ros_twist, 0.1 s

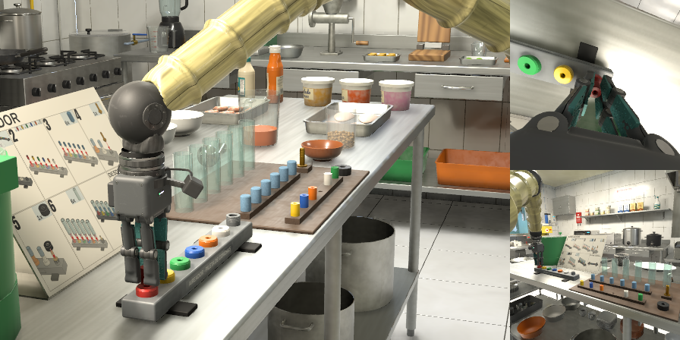R 884 154 952, 0 0 -100, 40 92 0, 13. Base. Camera 803 1325 1388, -6 -97 -24, -100 7 -1

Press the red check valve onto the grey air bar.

twist: {linear: {x: 0.000, y: -0.001, z: -0.029}, angular: {x: 0.00, y: 0.00, z: 0.00}}
gripper: {position: 0.000}
cmd_vel: {linear: {x: 0.000, y: 0.000}, angular: {z: 0.00}}
